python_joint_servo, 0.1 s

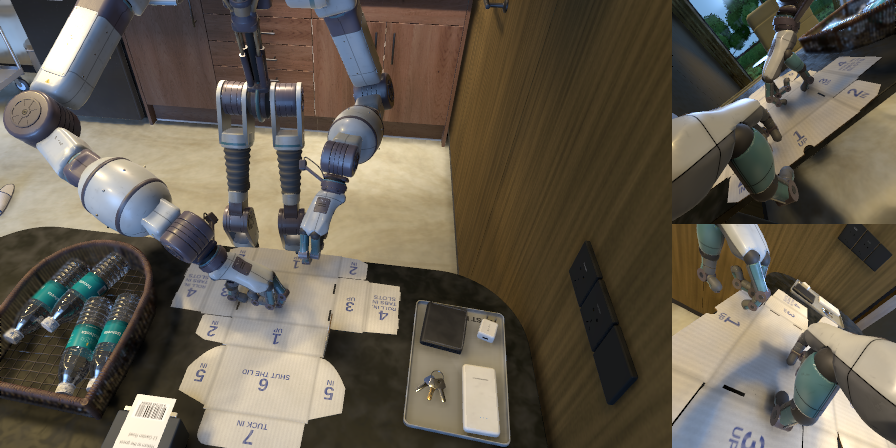R joints 69 25 -86 86 75 -41 -26, 614 109 5, 1 2 -100, 15 99 2, 32, tips 23 22 136, 24 95 137, 8 55 93. L joints -8 19 -1 126 19 -56 -2, 458 226 18, 14 -4 -99, -96 24 -14, 31, tips 24 -22 136, 24 -94 138, 8 -54 93. Torso joints 536. Base. Camera 1261 336 910, -72 -5 -70, -7 100 0
right.servo_j([1.204, 0.431, -1.507, 1.493, 1.307, -0.720, -0.461])
right.gripper.move(0.032)
right.move_thumb(0.023, 0.022, 0.136)
right.move_index(0.024, 0.095, 0.137)
right.move_middle(0.008, 0.055, 0.093)
left.servo_j([-0.145, 0.336, -0.025, 2.195, 0.336, -0.981, -0.028])
left.gripper.move(0.031)
left.move_thumb(0.024, -0.022, 0.136)
left.move_index(0.024, -0.094, 0.138)
left.move_middle(0.008, -0.054, 0.093)
torso.move(0.536)
base.move(0.000, 0.000, 0.000)

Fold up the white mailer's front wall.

right.servo_j([1.202, 0.420, -1.515, 1.473, 1.295, -0.724, -0.456])
right.gripper.move(0.037)
right.move_thumb(0.025, 0.022, 0.137)
right.move_index(0.022, 0.103, 0.141)
left.servo_j([-0.136, 0.339, -0.024, 2.188, 0.341, -0.981, -0.029])
left.gripper.move(0.032)
left.move_thumb(0.023, -0.022, 0.136)
